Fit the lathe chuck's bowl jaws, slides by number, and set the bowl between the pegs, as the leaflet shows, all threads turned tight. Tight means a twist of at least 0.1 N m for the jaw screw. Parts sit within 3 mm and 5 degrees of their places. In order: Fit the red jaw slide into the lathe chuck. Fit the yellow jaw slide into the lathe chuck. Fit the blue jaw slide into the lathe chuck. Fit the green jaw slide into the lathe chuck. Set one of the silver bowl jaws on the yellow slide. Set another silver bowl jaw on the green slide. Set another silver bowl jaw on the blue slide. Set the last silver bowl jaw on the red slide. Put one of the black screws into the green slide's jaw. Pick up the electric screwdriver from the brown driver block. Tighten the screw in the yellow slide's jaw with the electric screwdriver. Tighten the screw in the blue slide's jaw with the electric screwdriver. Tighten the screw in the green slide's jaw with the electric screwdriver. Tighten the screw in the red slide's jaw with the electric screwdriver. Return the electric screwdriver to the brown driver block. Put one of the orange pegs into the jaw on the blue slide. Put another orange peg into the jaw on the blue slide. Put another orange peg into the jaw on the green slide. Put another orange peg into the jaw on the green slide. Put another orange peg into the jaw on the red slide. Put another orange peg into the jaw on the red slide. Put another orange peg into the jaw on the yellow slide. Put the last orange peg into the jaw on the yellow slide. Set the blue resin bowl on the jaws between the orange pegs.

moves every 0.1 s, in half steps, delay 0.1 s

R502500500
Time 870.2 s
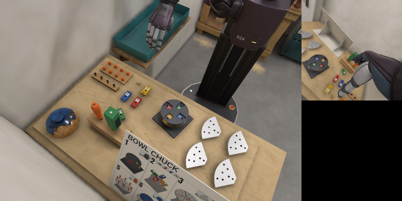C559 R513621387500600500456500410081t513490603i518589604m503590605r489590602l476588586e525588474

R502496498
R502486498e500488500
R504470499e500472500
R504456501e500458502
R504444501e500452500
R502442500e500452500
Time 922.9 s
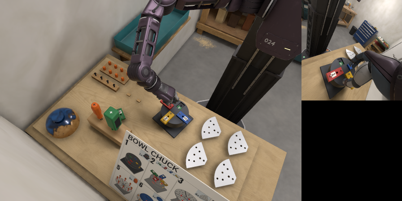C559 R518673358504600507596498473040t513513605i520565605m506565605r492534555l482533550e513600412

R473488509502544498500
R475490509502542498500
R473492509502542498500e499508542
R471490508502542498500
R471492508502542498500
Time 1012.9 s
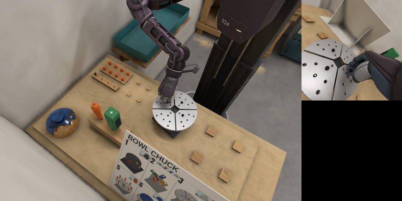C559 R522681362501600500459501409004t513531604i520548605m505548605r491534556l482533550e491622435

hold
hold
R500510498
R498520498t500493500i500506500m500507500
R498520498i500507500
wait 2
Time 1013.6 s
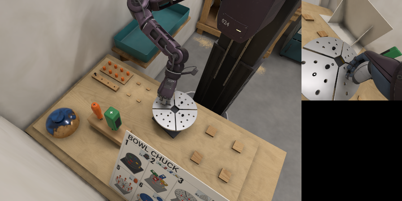C559 R522684362501600500459501409013t513527604i520552605m505553605r491534556l482533550e491624435

hold
hold
R502496500t500499501
R502484500
R496472503t500499500i500501500m500501500
R474472515500504502500e487472524
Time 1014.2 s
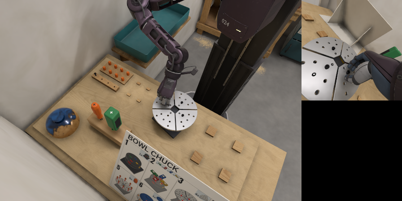C559 R522683362501600500459501409019t513524605i520555605m505555605r491534556l482533550e491623436

R447480531500508502500e483472552
R421492546500512500500e484474575
R404500556500514500500e488480589
R397508559500514500500e493478588
R397512559500514500500
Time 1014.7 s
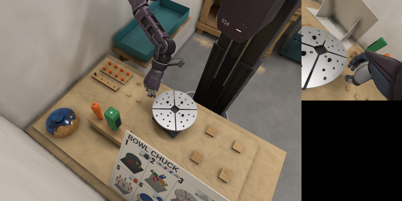C559 R505680371500600500452500412020t513523604i520556605m505555605r491534556l482533550e488617448

R397512559500514500500
R395514559500514502500
R393516561500514502500
R395518561500516502500
R395520561500516500500e507488539
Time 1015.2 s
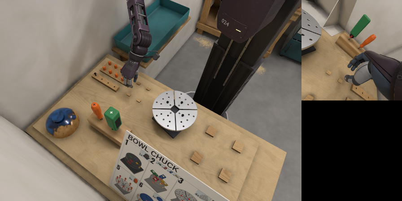C559 R480684386500600500442500418020t513523604i520556605m505555605r491534556l482533550e489614466

R395520559500516500500e505486527
R398520557500514500500
R398522557502514502500
R397526559502514502500
R399528559500514502500
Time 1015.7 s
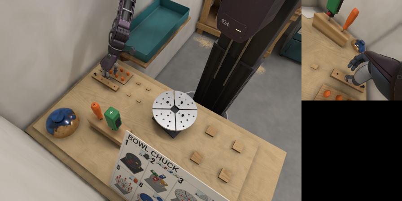C559 R457688399500600500433500425020t513523604i520556605m505555605r491534556l482533550e490612473

R402530558500514500500
R409532551500514502500
R431528537500510502500
R456524525500506502500
R480514514
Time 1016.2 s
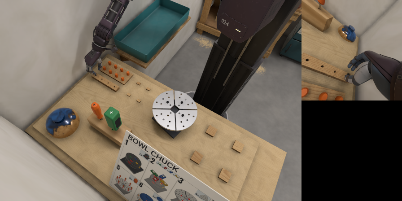C559 R433697413500600500425500433020t513523604i520556605m505555605r491534556l482533550e489615468

R491508505502502502500
hold
hold
hold
hold
hold
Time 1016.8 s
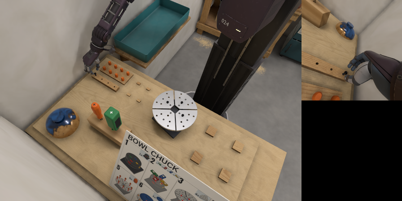C559 R431698414499600500425500434020t513523604i520556605m505555605r491534556l482533550e489617466

hold
hold
R506498499
hold
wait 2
R504514501498502498500
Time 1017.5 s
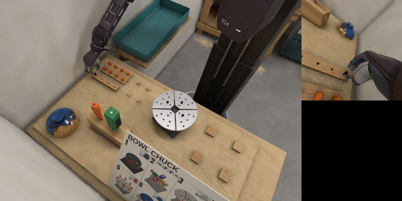C559 R431698414499600500425500434020t513523604i520556605m505555605r491534556l482533550e489617466

R504528501
R504534499
R504526499t500504500i500495500m500495500
R504516499
R504508499t500504500i500495500m500495500
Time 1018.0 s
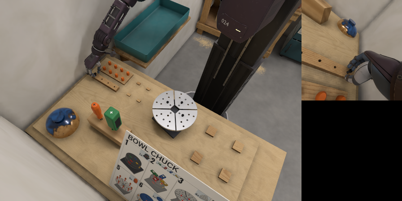C559 R431704414500600500424500435018t513524604i520555605m505554605r491534556l482533550e490621464

Rt500504500i500495500m500496500
hold
Rt499500500i499499500
Rt500502499i499499499m500498499r500500499l500500499
Rt500502500i500499500m500499500r501500500l500499500
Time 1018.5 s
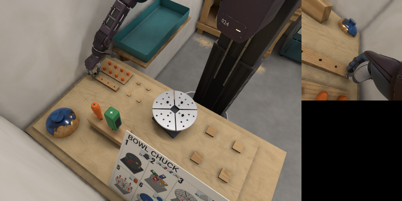C559 R431705414500600500424500435006t513529604i520548605m505548605r491534556l482533550e490622464

Ri500498500m500499500r500500499l500500499
Rt500501500i500499500m500499500r500500498l500500499
Ri500501500m500501500r500500501l500501500
Ri500501500m500501500r500500501l500500501
R504494501e498492500
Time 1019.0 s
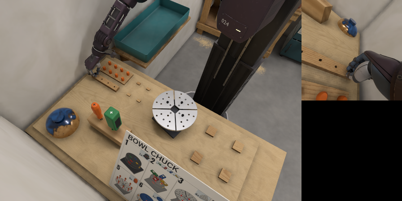C559 R431705414500600500424500435003t513531604i520547605m505547605r492534554l482533549e490622464

R504480501t500500501e494484503
R504468499e495474509
R509460495
R520460488500498500500
R542456471500494500500
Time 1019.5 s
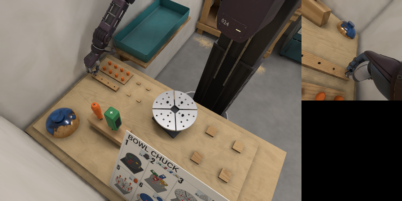C559 R432701413500600500424500435004t513531605i520547605m505548605r492534555l482533550e489617465

R565456454500490500500
R582456442500488500500
R591458435500488500500
R593460434500488500500
R596462430500488500500
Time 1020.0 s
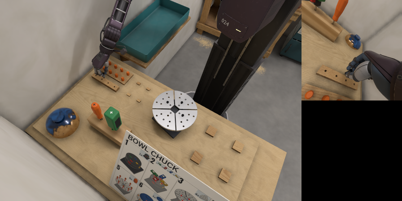C559 R448690401500600500430500429004t513531605i520547605m505548605r492534555l482533550e489611470

R596466432500486498500e494490481
R596468432500486498500
R596470432500486500500
R596470430500488500500
R596472430500486500500
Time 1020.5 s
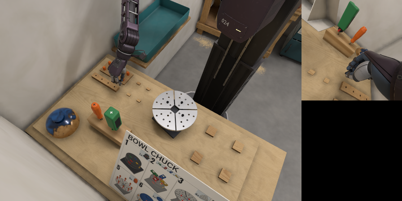C559 R470682385500600500438500421004t513531605i520547605m505548605r492534555l482533550e488610466

R596474430500486500500e493498443
R598476430500486500500e494494435
R598476430500486500500
R598478430500486500500
R596480430500486500500
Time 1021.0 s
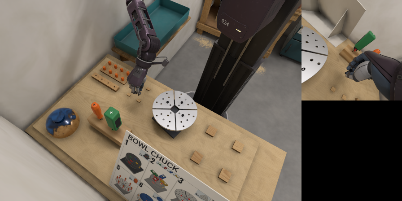C559 R493676368500600500447500415004t513531605i520547605m505548605r492534555l482533550e487610451

R596484430500488498500e511502413
R598490430500488498500e518504408
R596498432500488500500e524510408
R587508439500488500500e527516419
R562518458500490500500
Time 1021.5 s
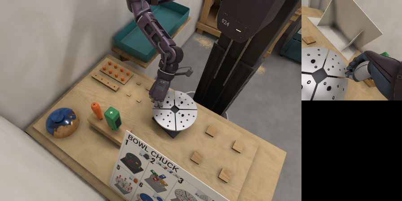C559 R515674351500600500456500410004t513531605i520547605m505548605r492534555l482533550e490612430

R535520476
R515516492
R506508497
hold
hold
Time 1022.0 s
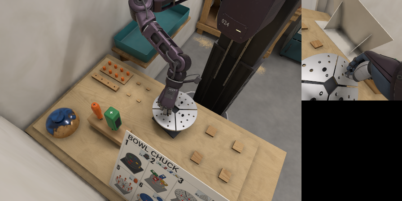C559 R522677346501600500459500409004t513531605i520547605m505548605r492534555l482533550e493615422

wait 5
R502500500
hold
hold
hold
R506504501
R508508503
R508510503
R504508501
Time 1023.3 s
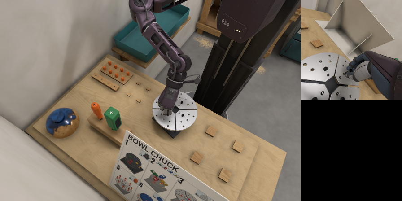C559 R522678347501600500459500409004t513531605i520547605m505548605r492534555l482533550e493616422

R502514498
R502518498
R502516498
hold
R502500500
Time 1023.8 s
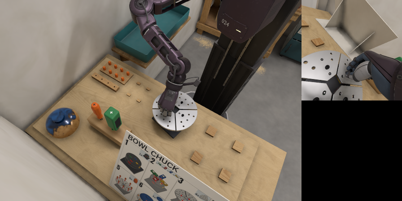C559 R522682347501600500459500409004t513531605i520547605m505548605r492534555l482533550e494618422

hold
hold
hold
R501510496
R499518494t500494500i500506500m500505500
R499516494t500493500i500507500m500507500
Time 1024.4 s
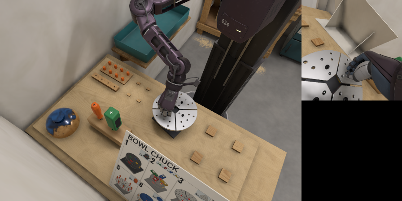C559 R522682347501600500459500409004t513531605i520547605m505548605r492534555l482533550e494619422

R501508496
hold
hold
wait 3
R502496500
R502480500
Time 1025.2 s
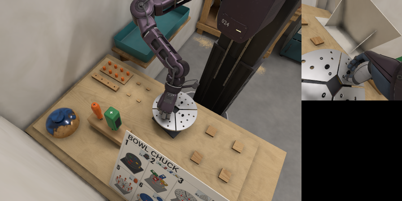C559 R521685346501600500459500409018t513524605i520554605m505555605r492534555l482533550e495620421

R500462500t500494500i500505500m500505500e494470499
R492436497t500483500i500517500m500517500
R479420491500502500500t500473499i500527500m500525500
R457412486500504500500t500478500m500521500
R438414482500508502500t500487499
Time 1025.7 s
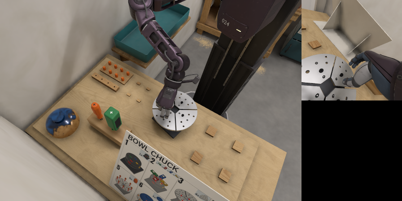C559 R519674345501600500459500409049t512509605i520571606m505570606r492534555l482533550e493613422

R420420477500510502500e490442513
R413428474500510500500
R407440472500510500500m500501500
R403446471500510500500
R401456471500510502500
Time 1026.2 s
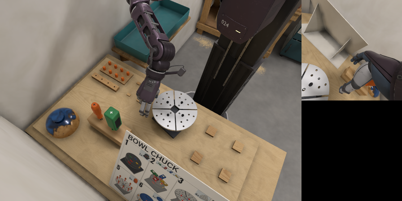C559 R500656340501600500453500412074t512496604i520582605m505582605r492534555l482533550e491601425

R399462471500510502500e507486481
R399472471500510502500e511488477
R403482471500512502500
R426500478
R453508486500506502500
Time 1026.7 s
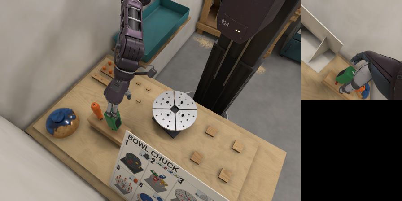C559 R475648333500600500445500416074t512496604i520582605m505583606r492534555l482533550e493598420

R480510495
R496504497
R502500500
hold
hold
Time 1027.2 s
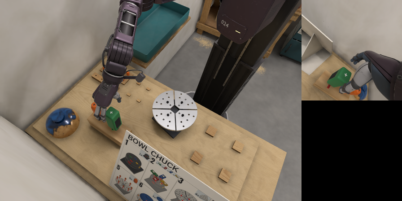C559 R469649332500600500443500418074t512496604i520582605m505583606r492534555l482533550e494600417

hold
Rt500498500i499502500m500501500r500499504l501500501
Rt500496500i499505500m499504500r499501521l501498511
Rt500495499i498505499m498506500r498523542l499508531
Rt500496499i499504499m498506500r498552540l494535538
Rr499551522l493552523
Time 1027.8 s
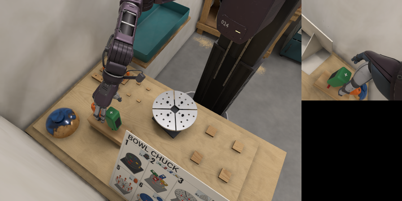C559 R469649332500600500443500418081t512492604i518587605m504587606r490544591l482534574e494600417

Rr500529504l496542505
Rr500512499l499523495
Rr500507499l500509496
R506508499500498500500t500506501i499495501m500495499r500498499l500499500e500498498
R509526495500496500500r500496499
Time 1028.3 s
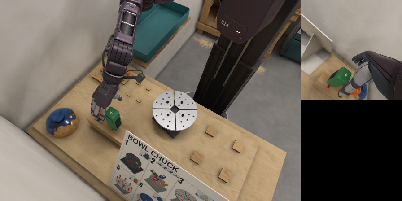C559 R469649332500600500443500418081t512490603i518589604m503590606r490589602l476586587e494600417

R509546495i500495501m500495500r500496500l500498501
R506562497500498500500t500505501i500497501m500499501
R504560499t501513501i500493501m500497500r500495500l500497502
R504552501t500505500i500496500m500495500l501500500
R504536501t500502500r500495500l501498501
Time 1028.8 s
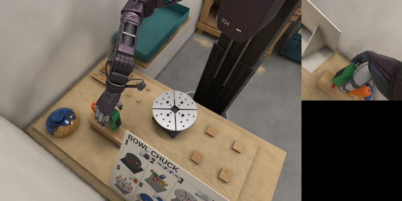C559 R470661331500600500445500417066t513503605i517579606m503583605r490581602l476582589e495605416

Rt500502499i500499499m500495500r500495500l500496502
Ri500497500m500495500r500495500l500496502
Rt500504500i500496500m500495500r500495500l500496502
Rt500505500i500496500m500495500r500495500l500495501
Rt500505500i500496500m500495500r500495500l500496501
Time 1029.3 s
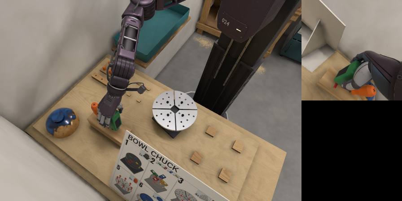C559 R470665331500600500445500417056t513506604i517575606m503575605r490573602l477577591e495608416

Rt500504500i500496500m500495500r500495500l500494500
Rt500504500i500496500m500495500r500495500l500494500
Rt500504500i500496500m500495500r500495500l500495500
Rt500504500i500495500m500495500r500495500l500495500
Rt500504500i500495500m500495500r500495500l500495500
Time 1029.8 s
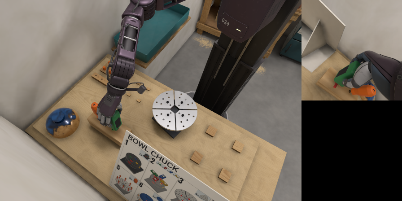C559 R470665331500600500445500417043t513513604i517569606m503567605r490566602l477568592e495608416

Rt500499500i500495500m500495500r500501500l500495500
Ri500495500m500500499r500501500l500495500
Ri500497500m500501500l500495500
Rt501514498i500495499m500497499r500498500l500498500
R504496501t502527494i500489498m500492499r500497500
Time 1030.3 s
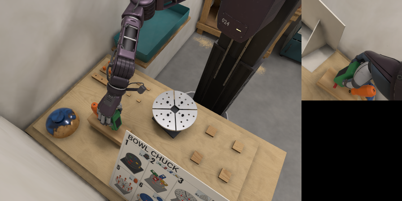C559 R470665331500600500445500417041t513511605i517564606m503565605r490565602l477560592e495608416

R504476501t503534489i500484496m500490498r500496499l500501500
R502454500t502532490i500483496r500495499
R502430498t502532489i499481495m500488497l500499500
R504422501e496456503
R506418499m501488497e498456500
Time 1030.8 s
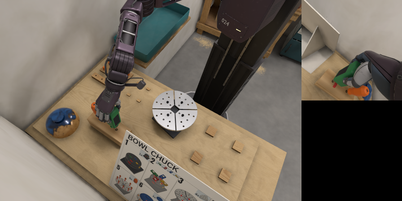C559 R469656331500600500445500417036t514515604i517564605m503564605r489564602l477560592e494605417

R508424501e499456506
R524436505
R543446512
R576454518
R602458525
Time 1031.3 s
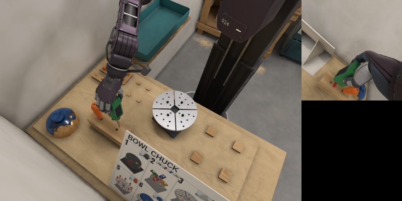C559 R474641332500600500445500417036t514515604i517564605m503564606r489563602l477559592e494595419

R617466529
R623472530500500498500e500464512
R623480530
R621484530t500532489i501481495e511460493
R621492528e518454484
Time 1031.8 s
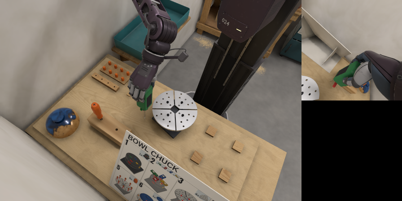C559 R501635339500600499445500417036t514515604i517564605m503564606r489563602l477559592e493587424

R615500527e527442475
R588510522502502500500e523460475
R557514513e514482482
R528512506e506500489
R514506504e503500494
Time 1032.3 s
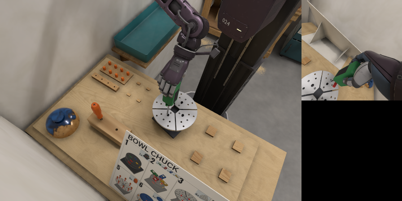C559 R522636344500600500444500417036t514515604i518564605m504564606r490564602l477559592e497578419

Re500500498
R506498501
hold
hold
hold
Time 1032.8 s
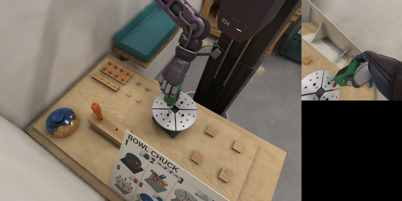C559 R523637344500600500444500417036t513515604i518564605m504564606r490564602l477559592e497578418

hold
hold
hold
R504498501500500500500
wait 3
R502500502
R501504508
R501510510
R503512508
R504512503500502500500
